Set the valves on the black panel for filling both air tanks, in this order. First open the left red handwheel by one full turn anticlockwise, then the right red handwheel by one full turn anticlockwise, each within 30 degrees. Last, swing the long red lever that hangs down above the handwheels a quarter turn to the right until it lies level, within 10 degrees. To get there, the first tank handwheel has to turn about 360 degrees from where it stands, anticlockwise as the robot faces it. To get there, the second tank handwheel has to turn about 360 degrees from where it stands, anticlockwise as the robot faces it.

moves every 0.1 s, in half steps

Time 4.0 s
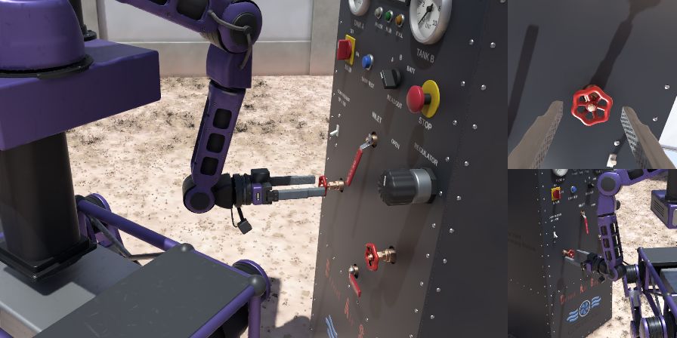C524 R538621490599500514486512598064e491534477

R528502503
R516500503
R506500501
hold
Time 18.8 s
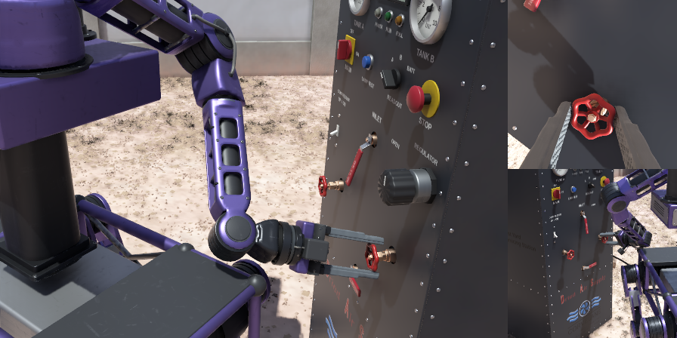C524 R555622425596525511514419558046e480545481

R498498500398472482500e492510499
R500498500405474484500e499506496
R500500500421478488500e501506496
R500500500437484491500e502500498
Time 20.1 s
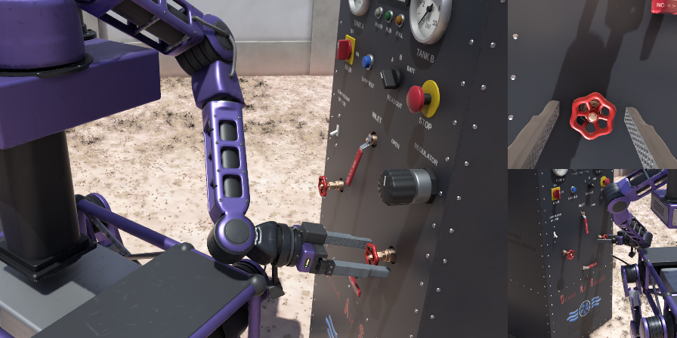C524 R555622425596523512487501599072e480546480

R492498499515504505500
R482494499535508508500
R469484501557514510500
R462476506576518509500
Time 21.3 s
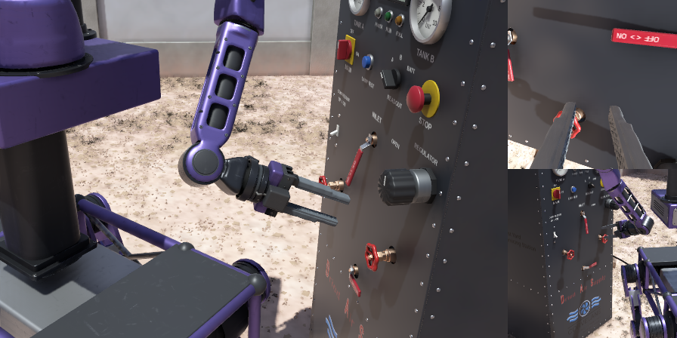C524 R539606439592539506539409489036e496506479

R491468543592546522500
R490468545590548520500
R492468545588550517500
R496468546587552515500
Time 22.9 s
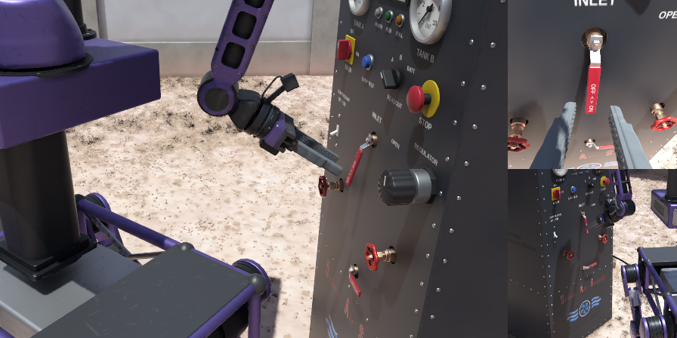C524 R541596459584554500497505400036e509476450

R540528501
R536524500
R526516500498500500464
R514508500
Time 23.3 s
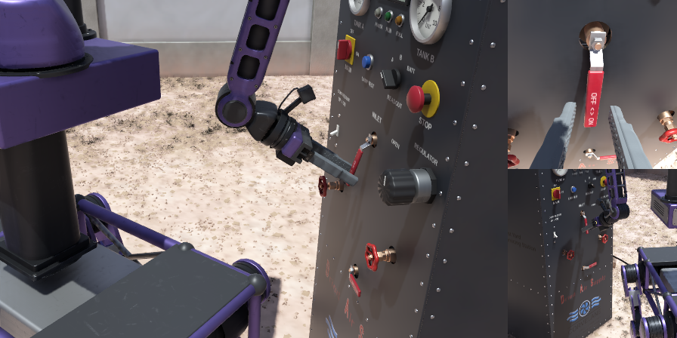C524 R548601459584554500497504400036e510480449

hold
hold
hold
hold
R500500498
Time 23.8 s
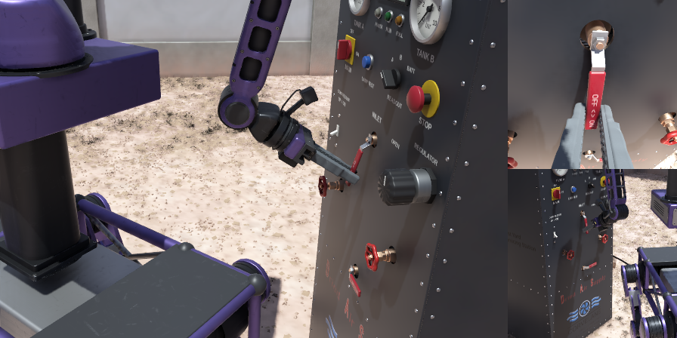C524 R549601459584554500497504400015e510480449

R501500492490500498500
R503500484478500496500
R502498474462500495500
R504496466450500493500
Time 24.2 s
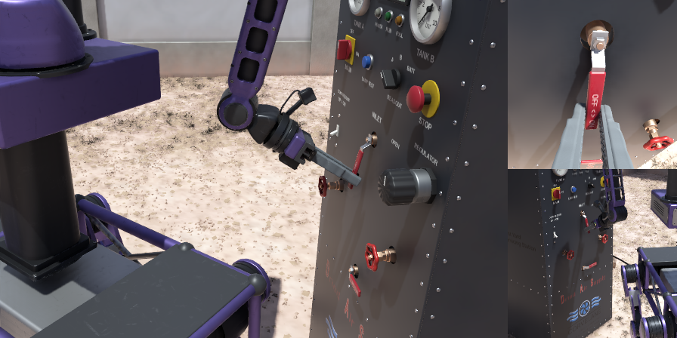C524 R549601456586551491498485401015e509481454

R504492464444502492500
R504488464443502492500
R504482464441502490500
R502480466441502490500e482532544
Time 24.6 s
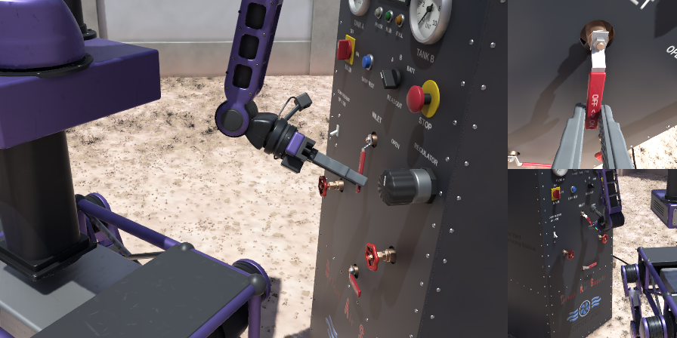C524 R551598448588537472496446416015e504486465

R502476468441502490500
R501472472441500490500
R500470476441500490500
R499466480441502490500
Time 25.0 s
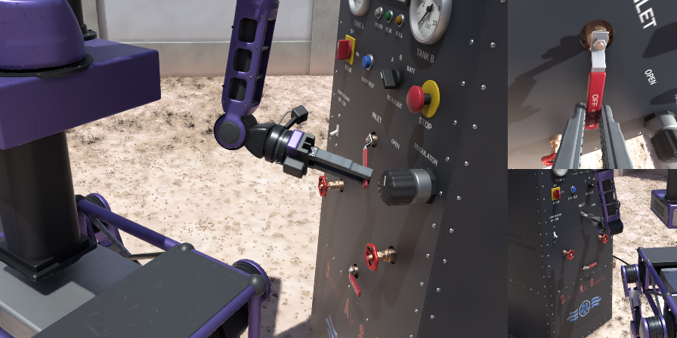C524 R552593442590517461492417445015e501493473

R499464484441502490500
R496462487443502490500
R495466491447500491500
R495468495455500492500
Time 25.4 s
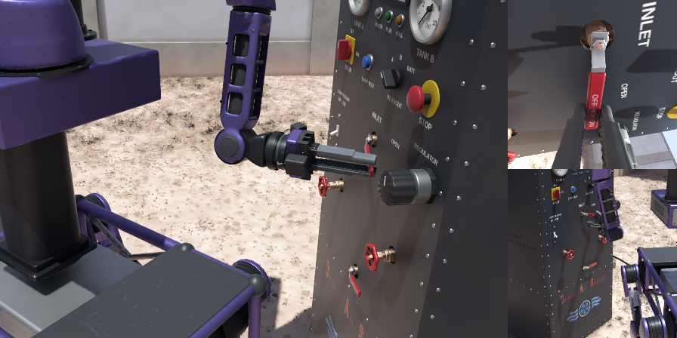C524 R552586439591495458486403481015e496500480

R494476499466500494500
R494484501477500494500
hold
R493496503
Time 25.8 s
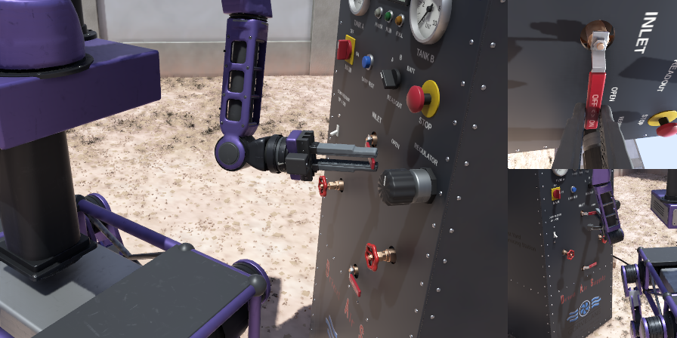C524 R552583439591488459484401494015e494504482

hold
hold
R493496503496500499522
hold
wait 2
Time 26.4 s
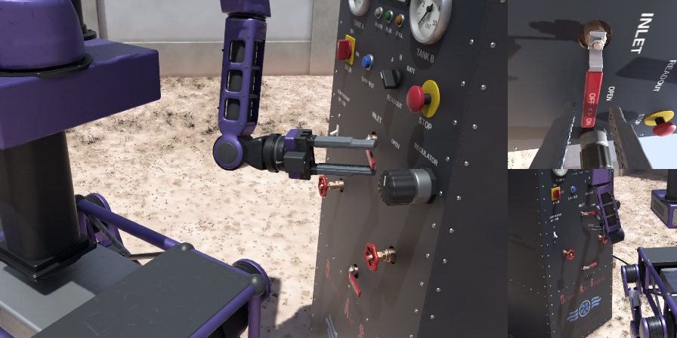C524 R552582439591487460484401496037e494504483

R492502501500500500512
R475502504
R452502506500500500515
R431500510e470504531
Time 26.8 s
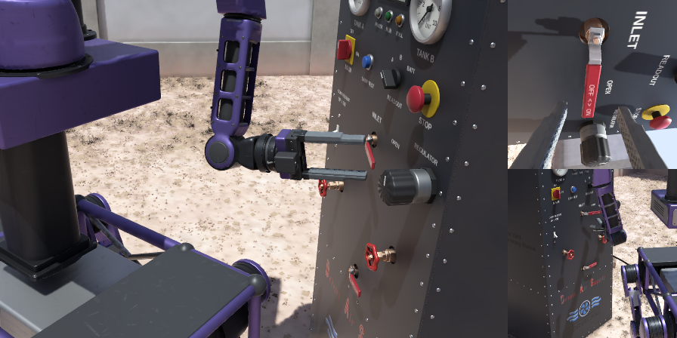C524 R546583440591487460484401496062e492504484

R421498513500500500518e444508553
R419496512e435506558
R430494508e453506539
R448498505e467506525
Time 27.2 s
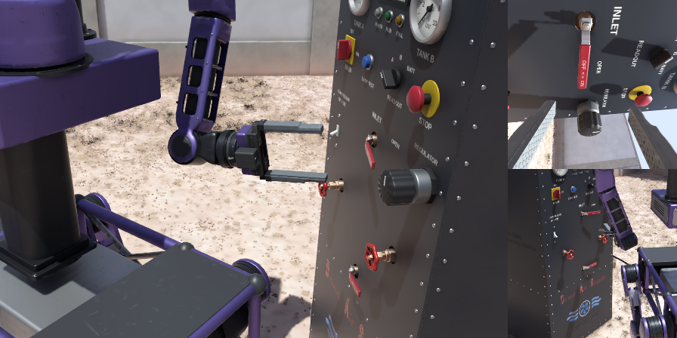C524 R530582442591487460484401496080e481506494

R471498503e474500520
R487498502
hold
hold
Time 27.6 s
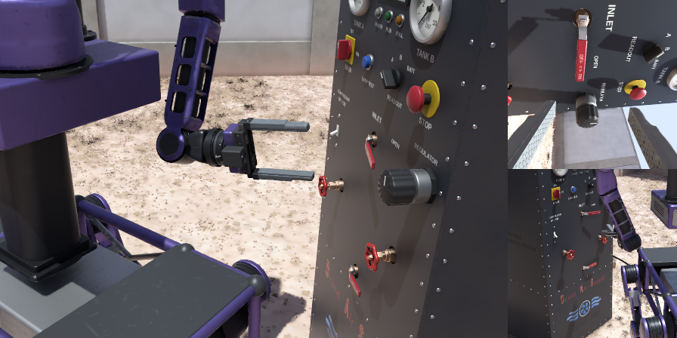C524 R526581443591487460484401496080e478506497

hold
hold
hold
hold
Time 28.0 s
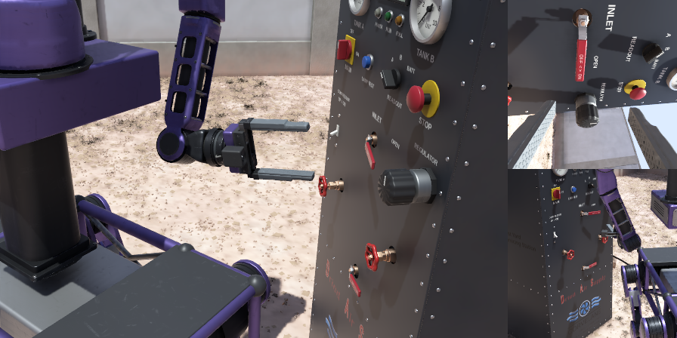C524 R526581443591487460484401496080e478506497

hold
hold
hold
hold
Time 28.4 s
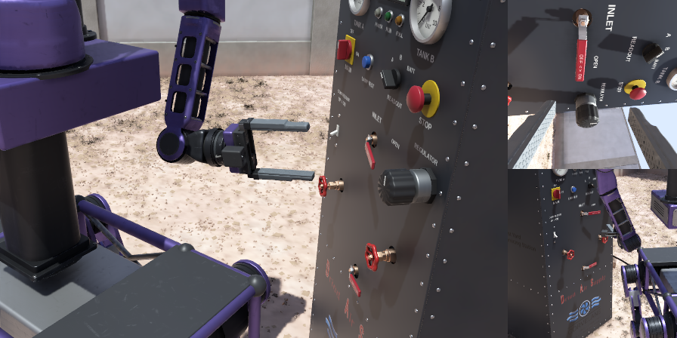C524 R526581443591487460484401496080e478506497

done
